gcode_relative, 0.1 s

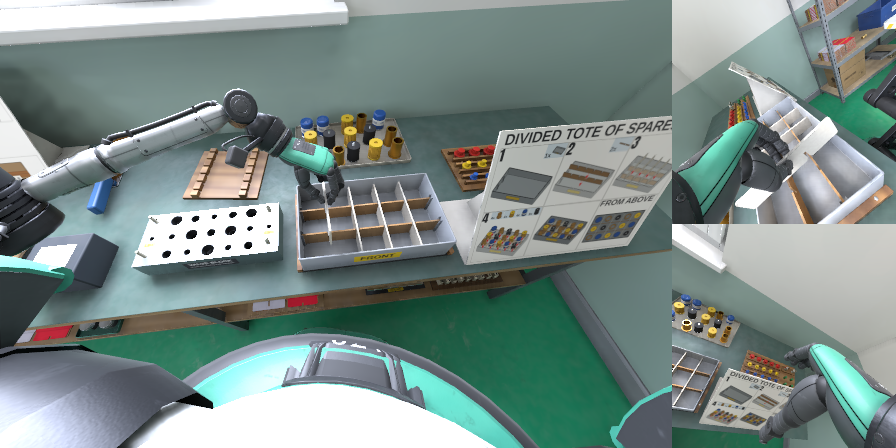R 417 -310 527, 0 0 -100, 100 0 0, 96, tips 15 -12 123, 21 106 124, 4 106 125, -13 107 122, -28 104 102. L 405 85 134, -14 -17 -98, -9 98 -16, 0, tips 17 -43 121, 21 -58 124, 3 -55 122, -10 -40 66, -21 -39 60. Base. Head 8 53. Camera 109 11 520, 52 9 -85, 14 -99 -1

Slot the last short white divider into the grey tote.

T2 G91 G1 X-0.9 Y-0.1 Z-4.9 A-0.4 B-0.6 C-0.4 S0.0
